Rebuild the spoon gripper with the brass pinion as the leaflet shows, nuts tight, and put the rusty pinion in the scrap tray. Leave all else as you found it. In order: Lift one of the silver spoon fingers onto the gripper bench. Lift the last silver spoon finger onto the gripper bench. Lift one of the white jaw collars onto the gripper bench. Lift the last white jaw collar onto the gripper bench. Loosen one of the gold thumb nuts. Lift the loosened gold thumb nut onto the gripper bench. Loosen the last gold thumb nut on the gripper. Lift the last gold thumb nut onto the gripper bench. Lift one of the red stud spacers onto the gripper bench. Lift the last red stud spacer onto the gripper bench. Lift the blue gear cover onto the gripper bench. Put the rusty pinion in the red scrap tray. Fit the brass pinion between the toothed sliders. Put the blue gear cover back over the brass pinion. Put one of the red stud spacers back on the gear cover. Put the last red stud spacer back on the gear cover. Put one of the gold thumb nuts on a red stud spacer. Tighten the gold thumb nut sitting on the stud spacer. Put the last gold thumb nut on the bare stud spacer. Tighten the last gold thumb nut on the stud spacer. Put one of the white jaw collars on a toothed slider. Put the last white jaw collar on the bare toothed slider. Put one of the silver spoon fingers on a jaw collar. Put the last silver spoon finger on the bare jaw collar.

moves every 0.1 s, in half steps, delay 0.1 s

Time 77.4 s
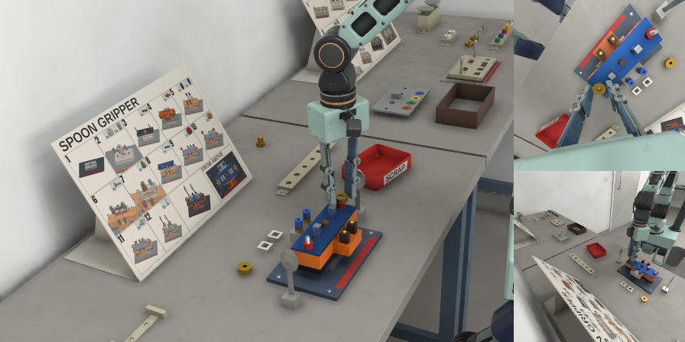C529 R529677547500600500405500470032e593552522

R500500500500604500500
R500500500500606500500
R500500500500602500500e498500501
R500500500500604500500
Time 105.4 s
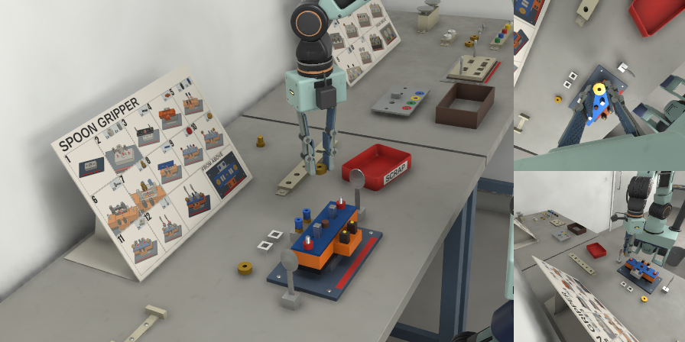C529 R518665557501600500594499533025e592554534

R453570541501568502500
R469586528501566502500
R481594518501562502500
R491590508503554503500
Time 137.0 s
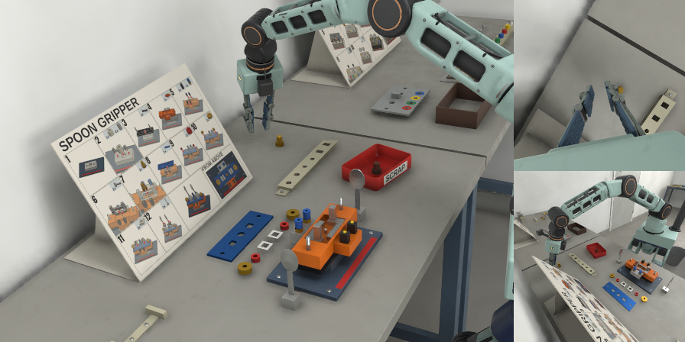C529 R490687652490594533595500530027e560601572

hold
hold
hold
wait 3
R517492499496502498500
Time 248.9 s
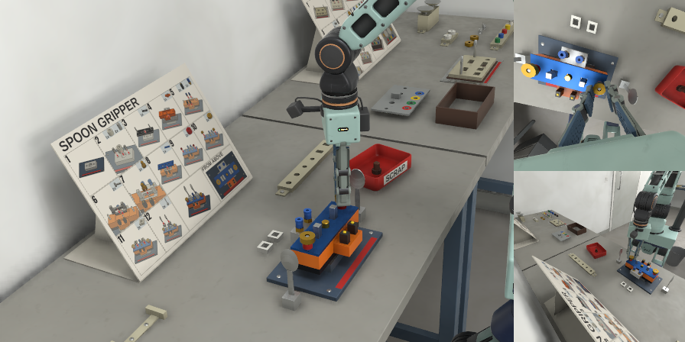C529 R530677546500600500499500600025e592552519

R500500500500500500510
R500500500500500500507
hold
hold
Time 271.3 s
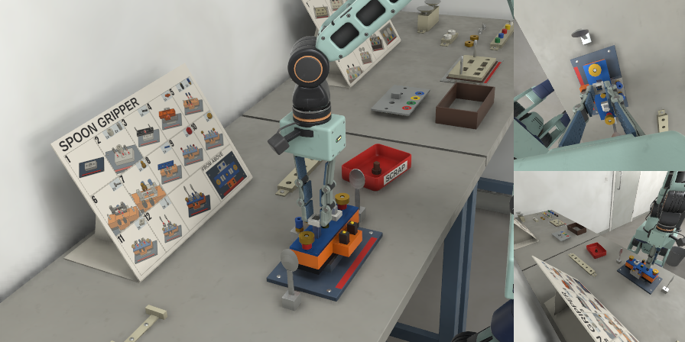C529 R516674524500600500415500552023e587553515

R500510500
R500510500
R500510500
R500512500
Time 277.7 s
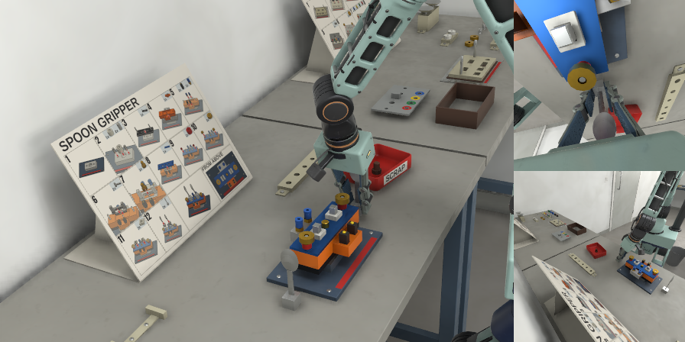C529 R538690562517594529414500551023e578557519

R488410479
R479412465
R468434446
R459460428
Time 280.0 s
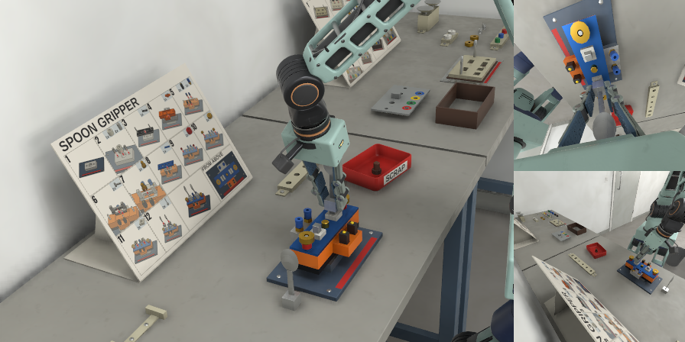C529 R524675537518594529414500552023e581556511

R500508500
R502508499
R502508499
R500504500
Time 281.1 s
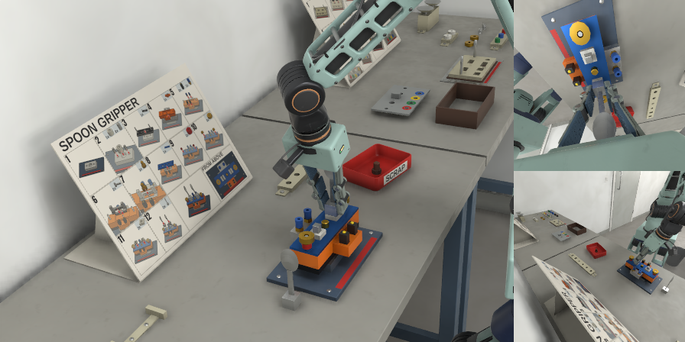C529 R524677537518594530414500552023e580556511

hold
hold
R500506500
R500500500
R500498500
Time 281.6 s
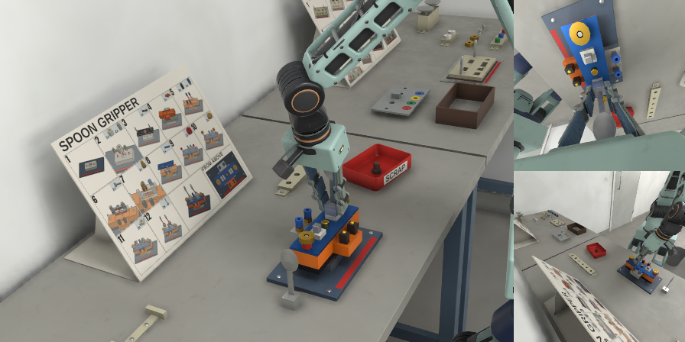C529 R524677537518594529414500552023e580556511

hold
R500496500
hold
hold
R500500500
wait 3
R500500500500500500518
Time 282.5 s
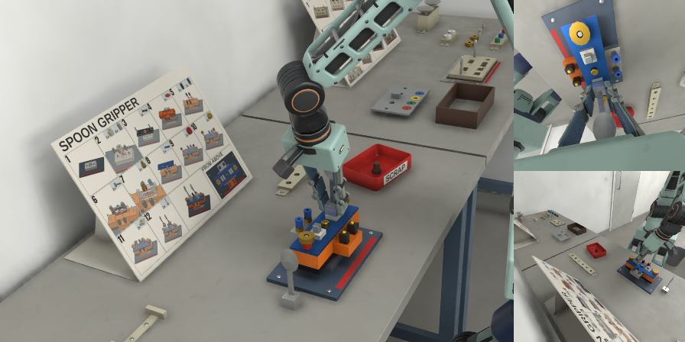C529 R524677537518594529414500552023e580556511

hold
hold
hold
hold
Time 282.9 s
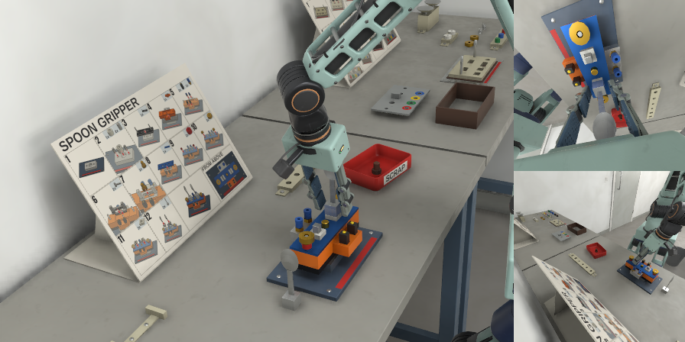C529 R524677537518594529414500552041e580556511

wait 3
R499482498
R495466491
R481468464
R462484435500498500500
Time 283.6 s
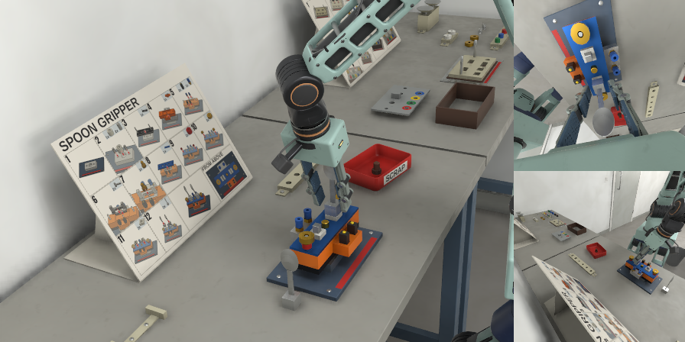C529 R523672536517594529414500552041e582555510

R453494417
R453498412
R453502412500498500500
R452508413
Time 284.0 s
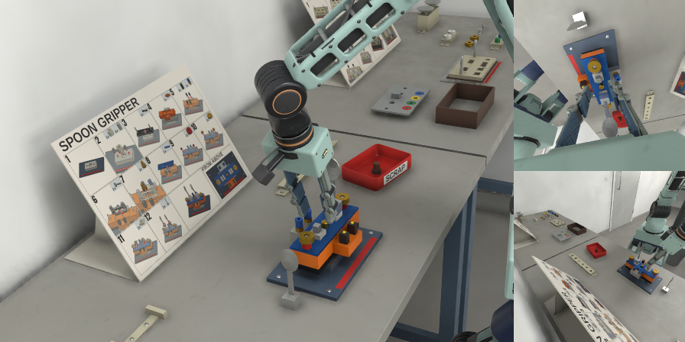C529 R513671518517594530414500551041e574560504

R453526417500498500500
R458546426
R470566444
R482574466498498501500
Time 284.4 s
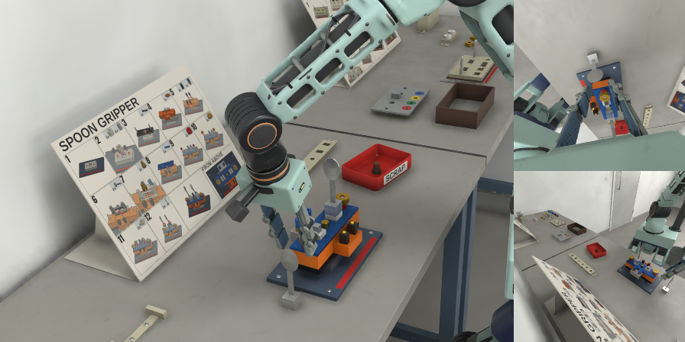C529 R505676502517594530413500550041e566566498

R490566482
R496546495
R500524500
hold
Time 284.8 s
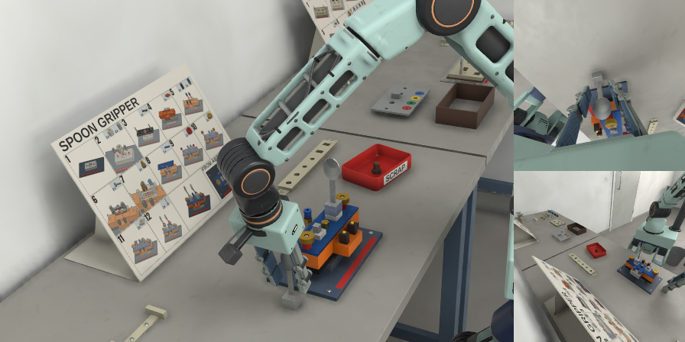C529 R502690497517594530413500549041e559573494

hold
hold
hold
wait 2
R499514498
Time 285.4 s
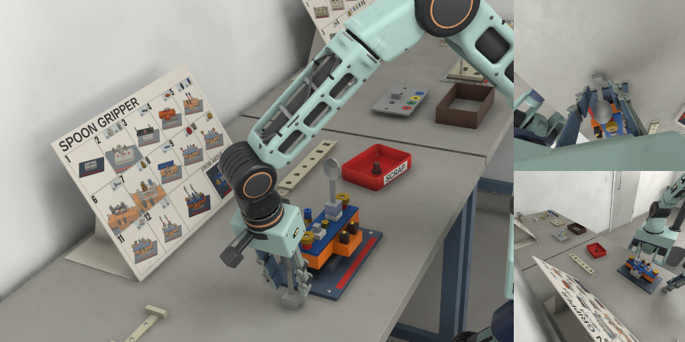C529 R502691497517594530413500549041e559573494

R499530498
R499534498
R500528500
R500516500
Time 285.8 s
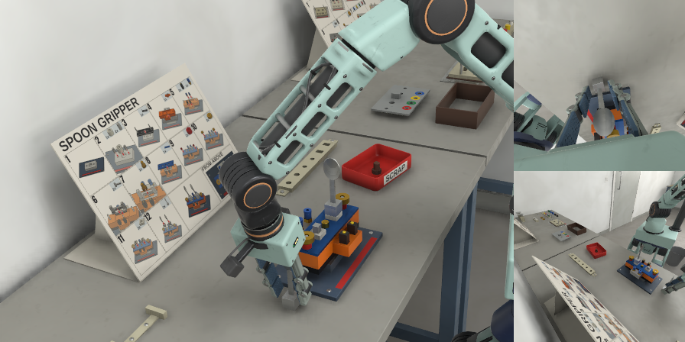C529 R502696497517594530413500549041e556576493

R500506500
hold
hold
R500500500500500500474
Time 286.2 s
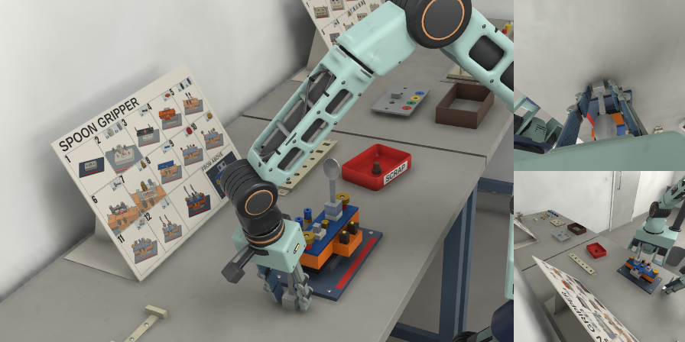C529 R502698497517594530413500549041e556576492

hold
hold
hold
hold
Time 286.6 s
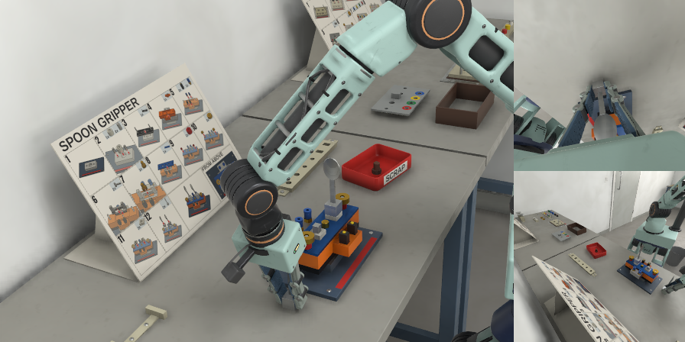C529 R502698497517594530413500549024e556576492

hold
hold
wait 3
R500482500
R498460501500500500490
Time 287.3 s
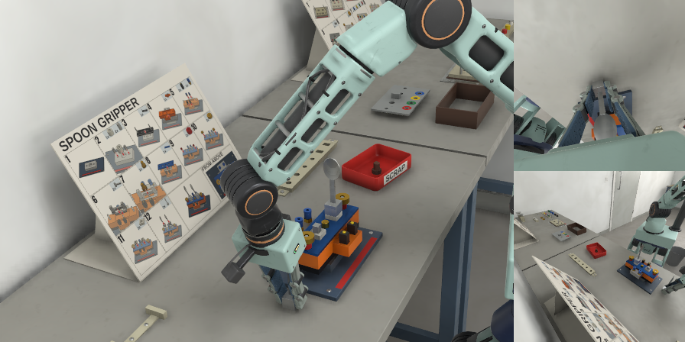C529 R502698497517594530413500549023e556575493

R501434504
R505418509
R511410520502502499500
R518412534e544460531
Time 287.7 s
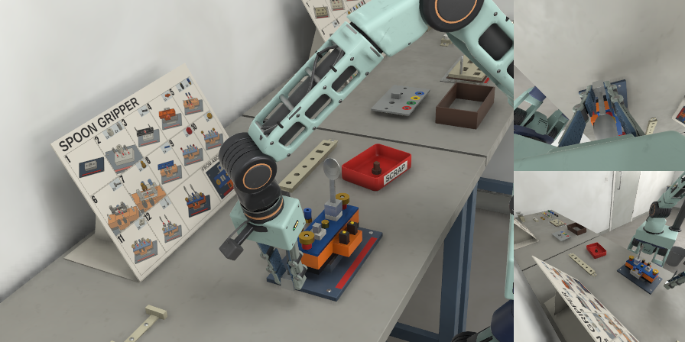C529 R502685498516594530413500549023e561570495

R530434556499504498500
R540458574
R542482579502502499500
R539498576
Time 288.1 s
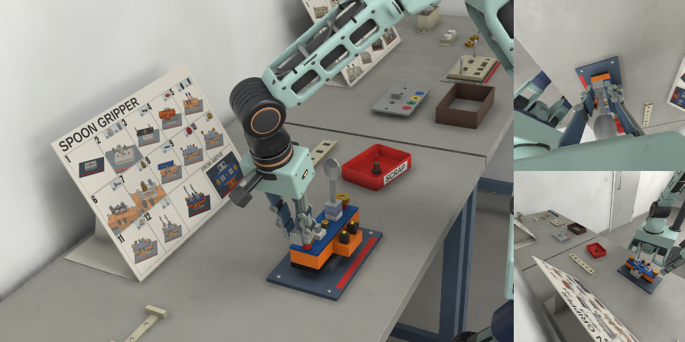C529 R508670509517594529414500551023e572561502

R533512559502502499500
R521516535
R508512516
hold
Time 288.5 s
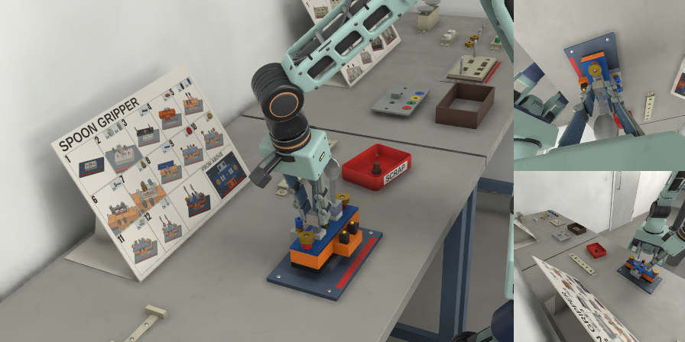C529 R515672522518594529414500552023e576558506

hold
hold
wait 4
R500502500
R500506500
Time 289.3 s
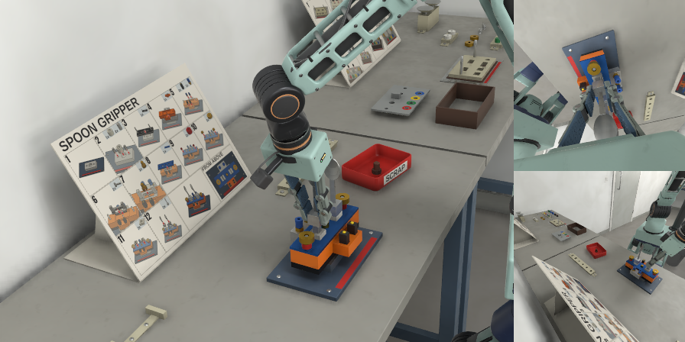C529 R515673523518594530414500552023e576558506

R500508500
R500508500
R500508500
R500510500
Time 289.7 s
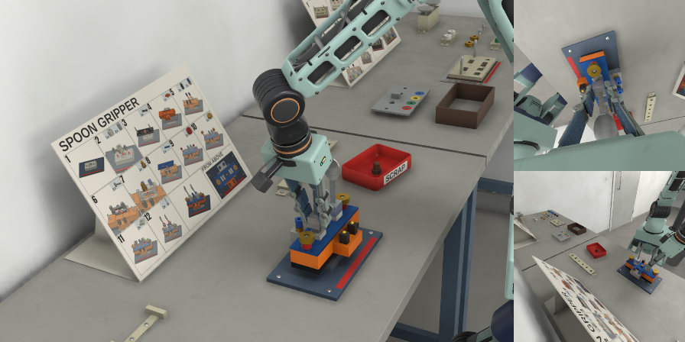C529 R515675523518594530414500552023e575559506

R500510500
R500508500
R500508500
R500508500
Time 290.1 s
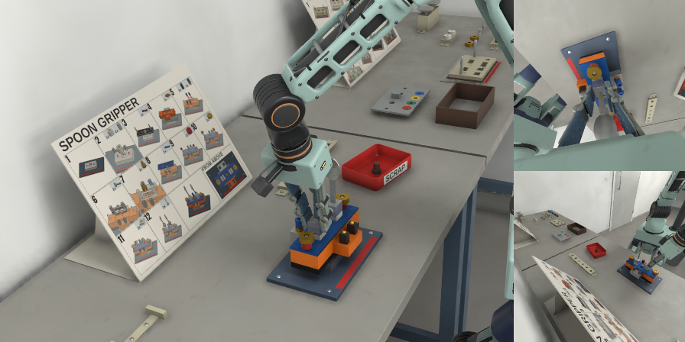C529 R515677523518594530414500552023e574560506

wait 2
R500506500
R500508500
R500512500
R500514500
hold
R500514500
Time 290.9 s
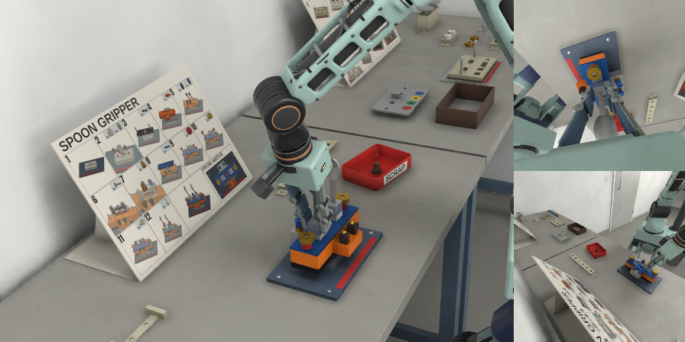C529 R515677522518594530414500552023e573560506

hold
hold
R500506500
R500502500
R500498500
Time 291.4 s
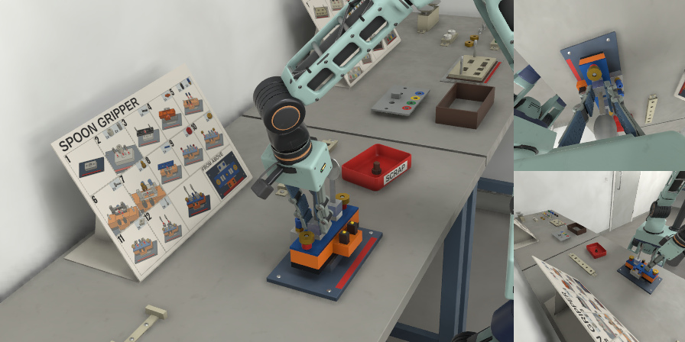C529 R515677522518594530414500552023e574560506

hold
hold
hold
R500498500500500500519
hold
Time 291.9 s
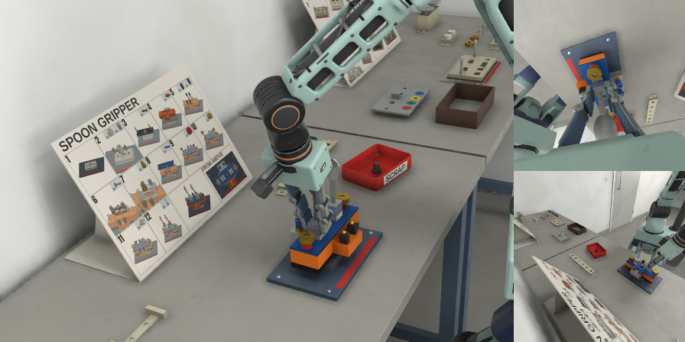C529 R515677522518594529414500552026e574560506

hold
hold
hold
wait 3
R496482493
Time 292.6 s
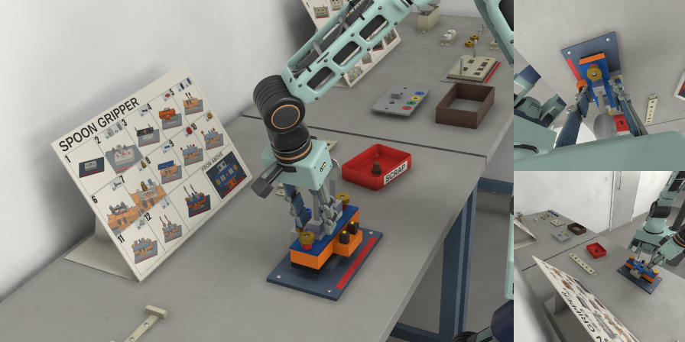C529 R515677522518594529414500552042e574560506

R490462482
R479444465
R468434449
R461432436
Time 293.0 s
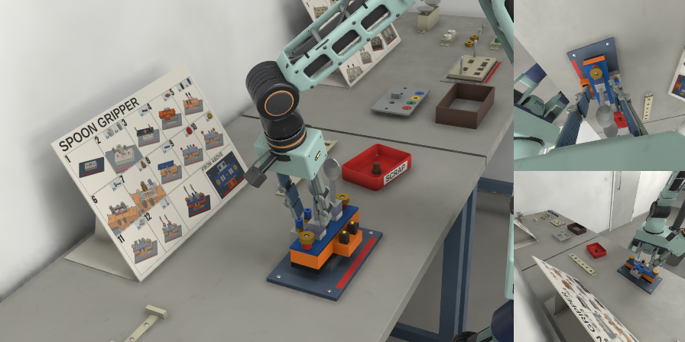C529 R511665515517594529414500552042e576559504

R462440435
R467454447
R477468462
R489484480
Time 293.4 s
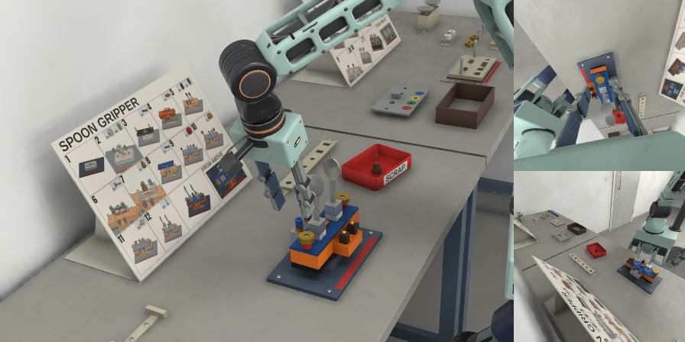C529 R504655504518594529414500552042e573561501

R496496493
hold
hold
hold
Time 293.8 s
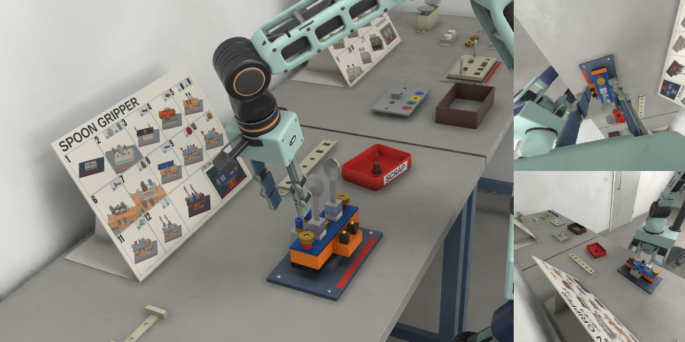C529 R504654503518594529414500552042e573561500

hold
hold
hold
hold
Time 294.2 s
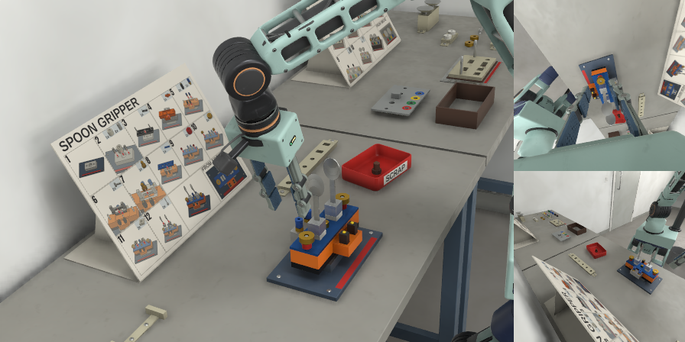C529 R504654503518594529414500552042e573561500

hold
hold
hold
hold
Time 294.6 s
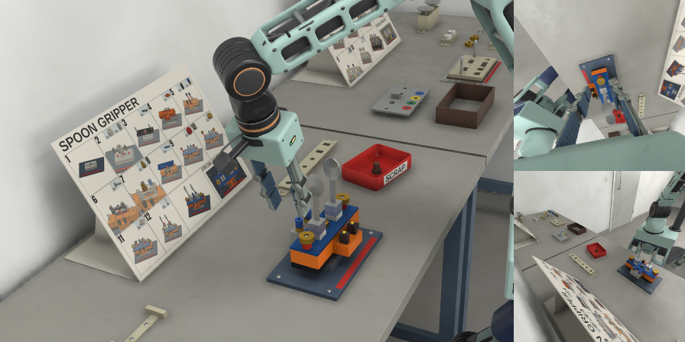C529 R504654503518594529414500552042e573561500

done
